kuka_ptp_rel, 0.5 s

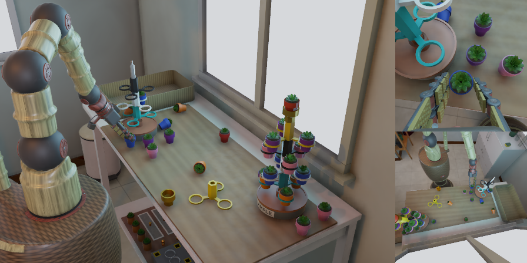R joints -36 3 59 89 -72 24 114, 548 243 80, 49 -12 -86, -22 -98 1, 46. Torso joints 237. Base. Camera -475 -963 992, 68 54 -50, 62 -79 -2

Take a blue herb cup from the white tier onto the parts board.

PTP_REL {A1 -0.11, A2 0.64, A3 1.75, A4 -1.56, A5 -1.32, A6 0.11, A7 1.47}
GRIP(64.6)
